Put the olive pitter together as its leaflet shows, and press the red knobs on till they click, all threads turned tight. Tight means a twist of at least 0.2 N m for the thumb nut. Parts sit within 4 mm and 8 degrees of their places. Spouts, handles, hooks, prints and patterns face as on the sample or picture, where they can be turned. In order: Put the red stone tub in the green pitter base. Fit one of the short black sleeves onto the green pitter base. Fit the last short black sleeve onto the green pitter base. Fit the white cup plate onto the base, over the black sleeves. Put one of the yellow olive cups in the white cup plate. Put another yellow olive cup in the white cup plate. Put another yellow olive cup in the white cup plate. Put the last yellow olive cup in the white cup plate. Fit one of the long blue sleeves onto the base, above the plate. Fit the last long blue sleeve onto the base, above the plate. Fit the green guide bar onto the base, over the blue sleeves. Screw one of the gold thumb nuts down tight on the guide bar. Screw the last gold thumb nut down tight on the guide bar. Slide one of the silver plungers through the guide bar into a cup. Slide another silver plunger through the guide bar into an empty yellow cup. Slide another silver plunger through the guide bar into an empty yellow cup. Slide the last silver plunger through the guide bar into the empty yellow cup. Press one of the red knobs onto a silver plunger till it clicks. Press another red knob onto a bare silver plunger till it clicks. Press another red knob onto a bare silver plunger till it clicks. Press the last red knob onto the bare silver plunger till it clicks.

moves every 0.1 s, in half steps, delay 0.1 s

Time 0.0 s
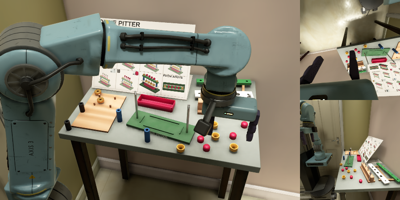C538 R528616363500600500403500526072e448556345

hold
R500494500
R500480500e500482500
R500464500e500464500
R500454500e500456500
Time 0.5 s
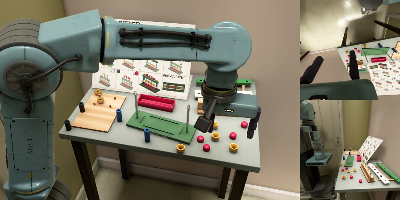C538 R528612363500600500403500526072e448554345

R500452500e500458500
R500454500e500460500
R500460500e500460500
R500474500e500460500
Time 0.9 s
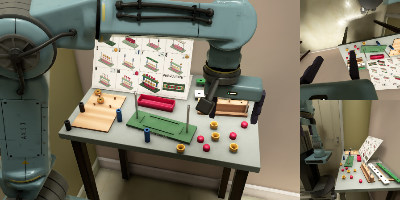C538 R528601363500600500403500526072e448543345

Re500476500
R500500500
hold
hold
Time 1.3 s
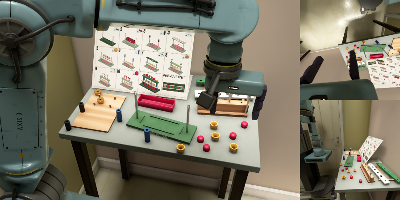C538 R528600363500600500403500526072e448540345

hold
B500500499
B502500492
B504500480
B506500466
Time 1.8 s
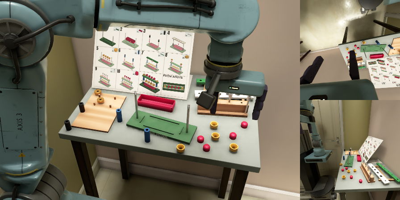C538 R529600363500600500404500527072e449540345

B508500455
B511501444
B512501436
B513501431
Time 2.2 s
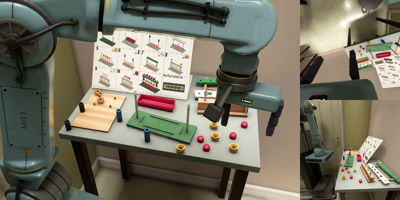C538 R533600352500600500408500539072e451540345

B513503428
B512504428
B512504428
B509503433
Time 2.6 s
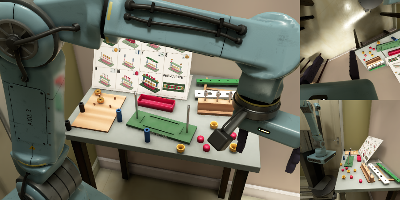C538 R535600333500600500419500558072e454540345

B503501440
B500500450
B499500461
B500500474
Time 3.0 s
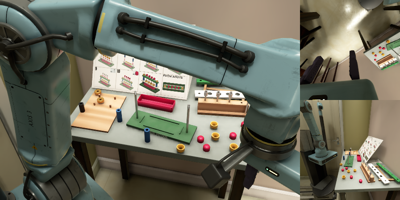C538 R533600315500600500431500572072e455540341

B500500487
hold
hold
hold
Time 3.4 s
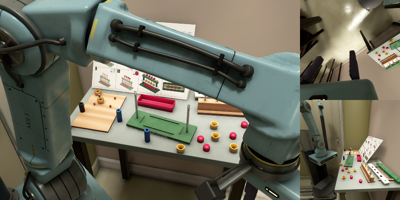C538 R531600309500600500435500576072e455540340

hold
R499500501
R498506513500496500500
R495512530500488500500
